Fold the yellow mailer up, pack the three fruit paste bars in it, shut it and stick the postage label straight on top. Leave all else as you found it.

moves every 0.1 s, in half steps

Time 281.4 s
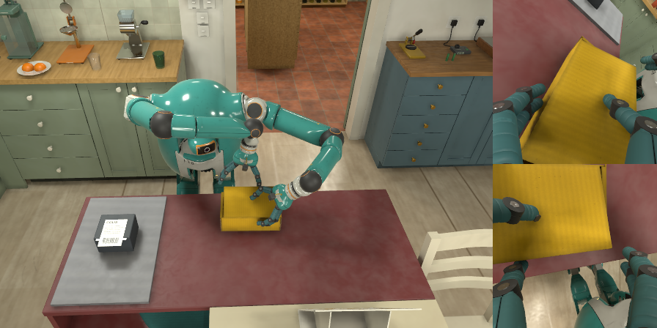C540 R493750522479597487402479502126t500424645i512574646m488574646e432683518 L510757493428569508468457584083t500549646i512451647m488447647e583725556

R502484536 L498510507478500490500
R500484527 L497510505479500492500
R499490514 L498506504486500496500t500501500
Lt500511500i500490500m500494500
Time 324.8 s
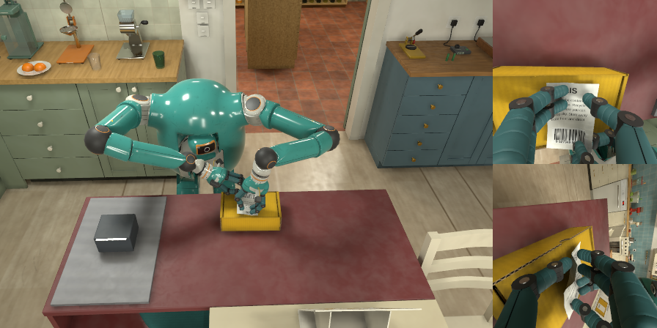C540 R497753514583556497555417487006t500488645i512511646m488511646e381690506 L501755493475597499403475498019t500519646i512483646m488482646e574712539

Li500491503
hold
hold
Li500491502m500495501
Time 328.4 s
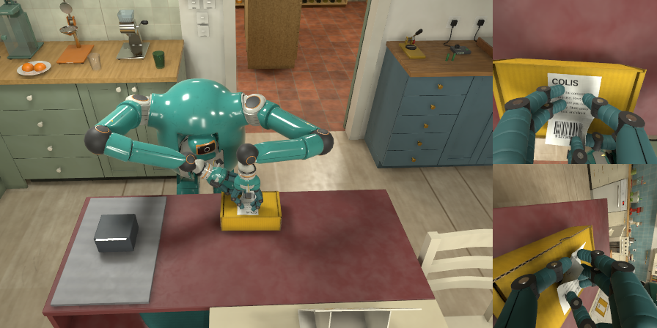C540 R497753514583556497555417487007t500487645i512511646m488511646e381690506 L501755496500600498400500498023t500519645i512478647m488481646e567710531

Lt500486495i500512496m500511496
L501512504t500486494i500513496m500511496
Lt500493498i500507499m500506499
Lt500503501i500501501m500499501
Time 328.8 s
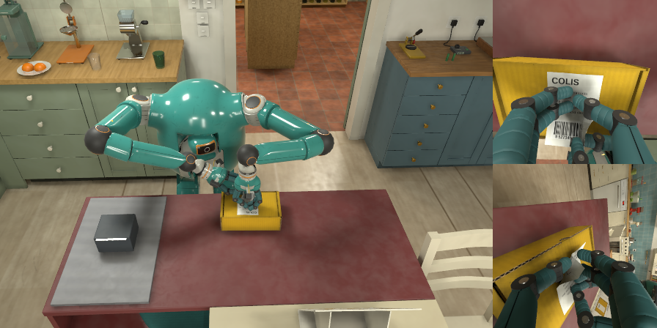C540 R497753514583556497555418487007t500487645i512511646m488511646e381690506 L501756497500600499400500498000t500506640i512489643m488491643e567710531

Lt500514505i500491504m500489504
Lt500513505i500489505m500487505
Lt500512505i500488505m500486505
Lt500508503i500489503m500488504
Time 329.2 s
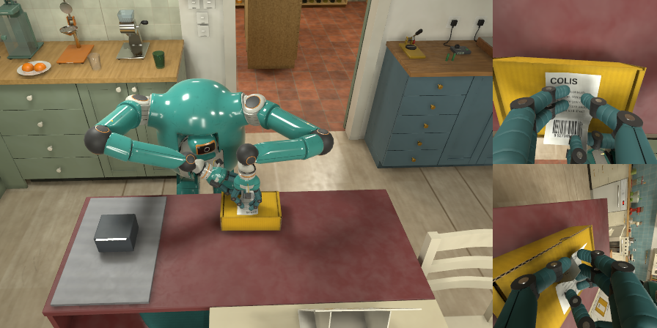C540 R497753513583556497555417487008t500486645i512511646m488511646e381690506 L500756497500600499400500498016t500517645i512485646m488483646e567710531

Rt500501500 Lt500506502i500490503
Li500490503
Lt500505501i500491503
Li500491503
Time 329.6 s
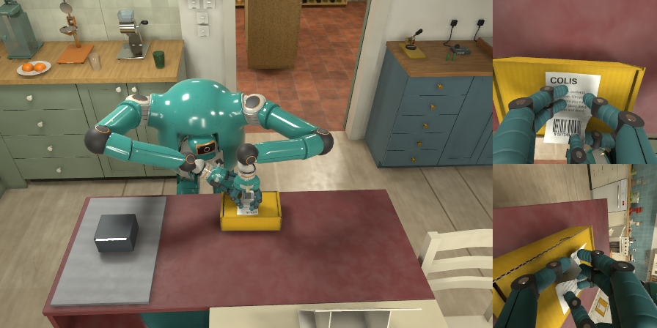C540 R497753514583556497555417487008t500486646i512511646m488511646e381690506 L500755497500600499400499498022t500520646i512482646m488481647e567710531

Lt500504501
hold
Lt500502501i500491503m500494502
hold
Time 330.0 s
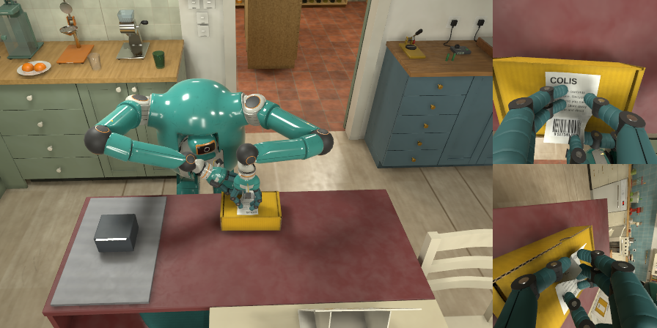C540 R497753514583556497555417487008t500486646i512511646m488511646e381690506 L500755497500600499400500498023t500521646i512482647m488480647e567710531

Lt500501501i500490503m500495502
hold
Li500490502
Lt500501500m500496501
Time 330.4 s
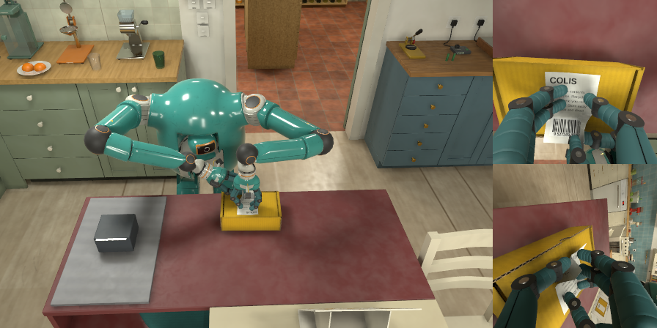C540 R497753514583556497555417487008t500486646i512511646m488511646e381690506 L500755497499600499400499498023t500521646i512482647m488480647e567710531

hold
Lt500501500
Lt500499500
Lm500497501
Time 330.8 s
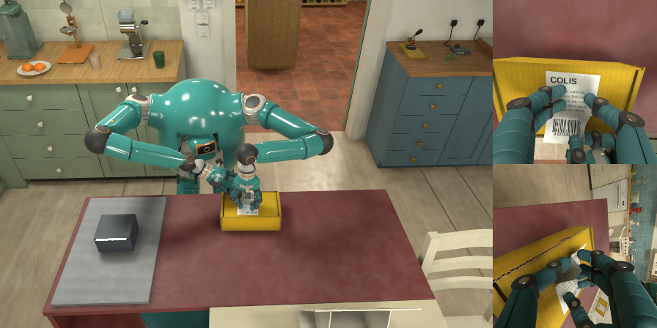C540 R497753514583556497555417487008t500486646i512511646m488511646e381690506 L500755497500600499400499498024t500521646i512480646m488480647e567710531

Li500493502
hold
Lt500499500
Lm500498501
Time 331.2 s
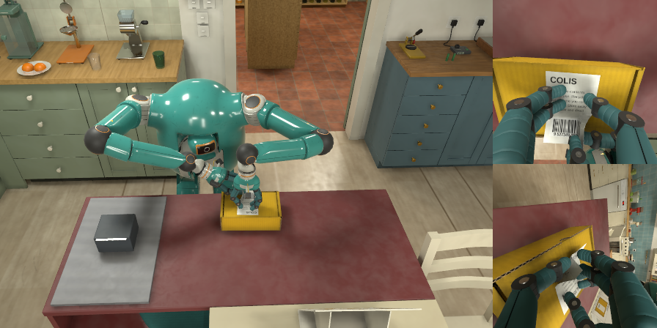C540 R497753514583556497555417487008t500486646i512511646m488511646e381690506 L500755497499600499400499498023t500521646i512480646m488480647e567710530

Lt500498500i500494503
hold
Lm500499501
hold
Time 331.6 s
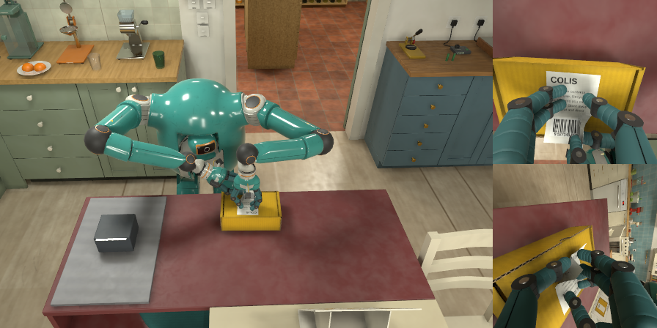C540 R497753514583556497555417487008t500486646i512511646m488511646e381690506 L500755497500600499400500498022t500520646i512481647m488481647e567710531

Li500494502
Lm500499500
Lt500499499
hold
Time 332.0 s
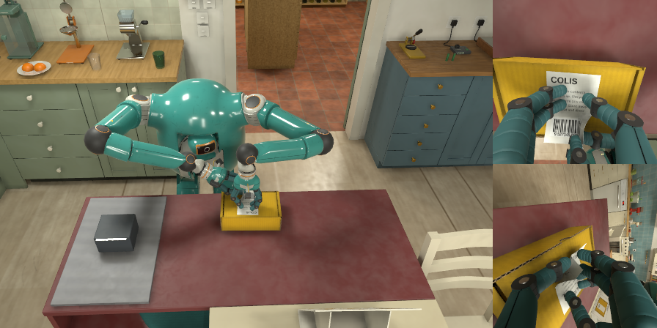C540 R497753514583556497555417487008t500486646i512511646m488511646e381690506 L500755497500600499400500498021t500519645i512481647m488481647e567710531

hold
Lt500501500
Li500494503
hold
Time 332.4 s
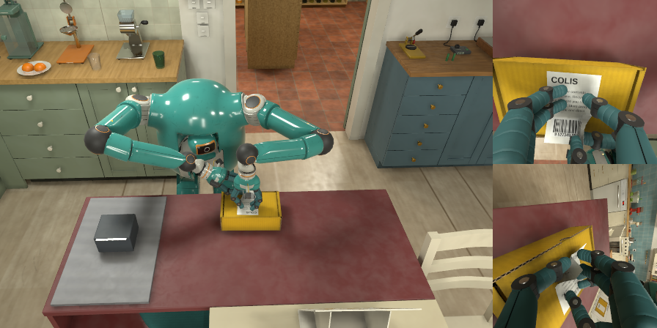C540 R497753514583556497555417487008t500486646i512511646m488511646e381690506 L500755497500600499400500498021t500519645i512482646m488481647e567710531

hold
hold
Lm500499501
hold
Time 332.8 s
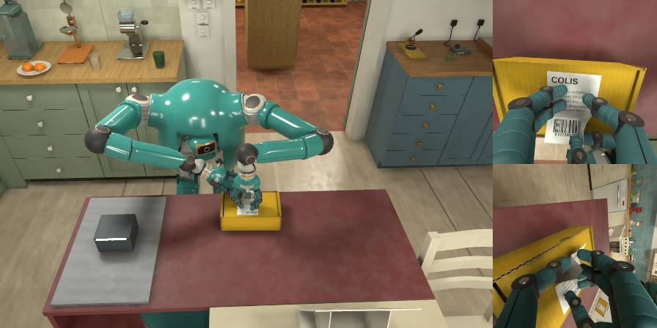C540 R497753514583556497555417487008t500486646i512511646m488511646e381690506 L500755497500600499400500498021t500519645i512482647m488481647e567710531

hold
hold
Lm500499500
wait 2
L502512506
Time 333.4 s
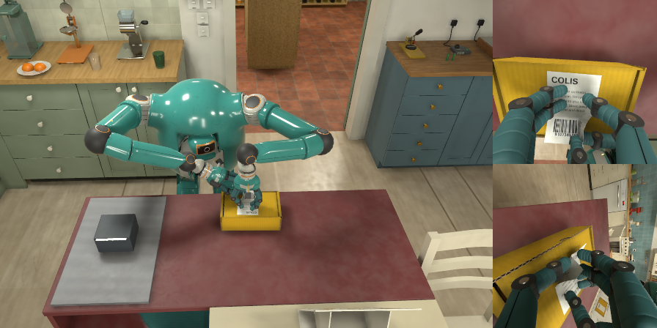C540 R497753514583556497555417487008t500486646i512511646m488511646e381690506 L500755497500600499400500498021t500519645i512482647m488481647e567710531

R501498499t500500499i500501500m500501500 L502512511
R500496500t500497500i500505500m500505500 L502512514i500493502
R500496500t500494500i500507500m500507500 L502510517m500500501
Ri500507500m500507500 L500510518m500500501
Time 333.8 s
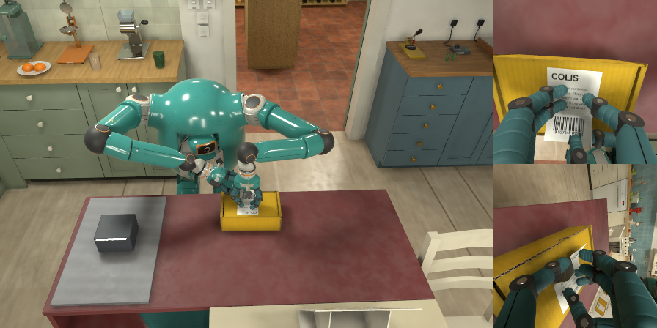C540 R497753514583556497555417487014t500483646i512515646m488515646e381689506 L500755499500600498400500498021t500519645i512481647m488481647e567710531

R500498500t500496500 L502510517m500500501
Rt500497500i500502500 Lm500499500
R499500499 Lm500499500
R492500500 L501510504
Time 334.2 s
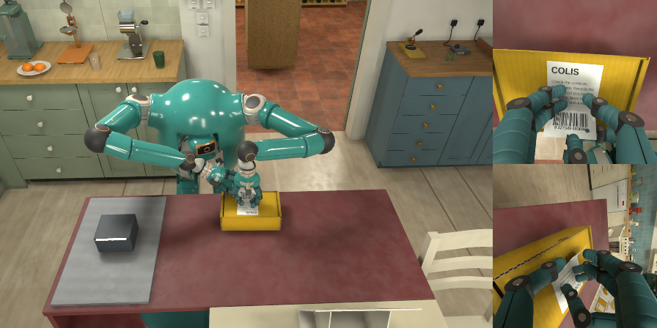C540 R497752514583556497555417487022t500479645i512519646m488519646e380689506 L501755500500600499400500498021t500519645i512480647m488482647e568710532

R487500501 Li500496502
R483500502 Li500496503
R480500502
R480500502t500501500
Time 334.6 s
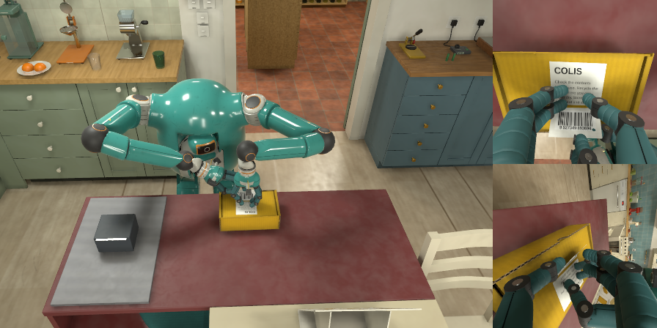C540 R494752514583556497555417487024t500478646i512519646m488519646e378689507 L500756501500600499400500498019t500519645i512484646m488482647e568710532

R480500502 Li500492503
R480498502t500502499
R481498503t500502499 Li500489503
R481498503
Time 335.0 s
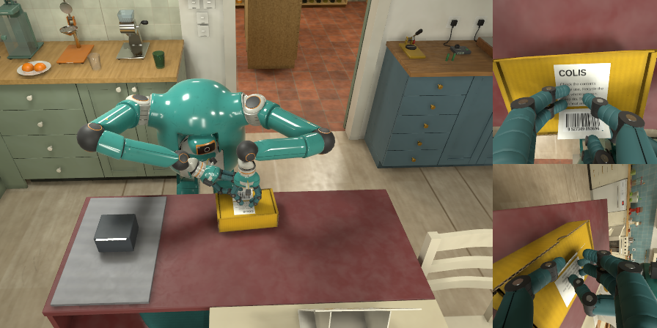C540 R491752514583556497555417487024t500478646i512519646m488519646e374689507 L500756501500600499400500498019t500519645i512485646m488482646e568710532

R481500503t500503499 Li500488503
R486500502 Lt500500501
Li500488503m500498500
Rt500499500
